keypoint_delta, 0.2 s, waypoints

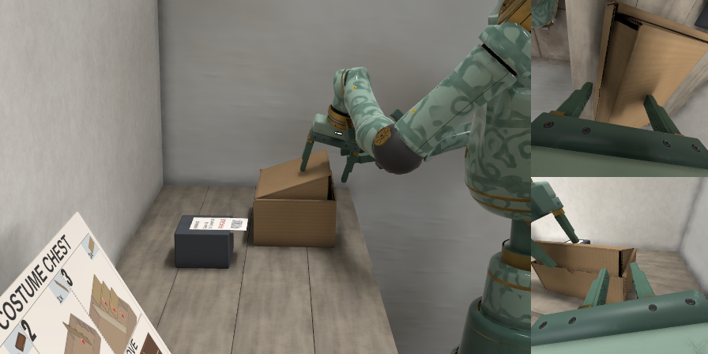R 206 421 1795, -97 9 -23, -25 -21 94, 36. L 134 420 1635, -25 94 22, -97 -26 2, 85. Base. Camera 1345, 0 26 97, 100 0 0

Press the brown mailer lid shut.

R500500500 L509509500494500500508502500 B500500500
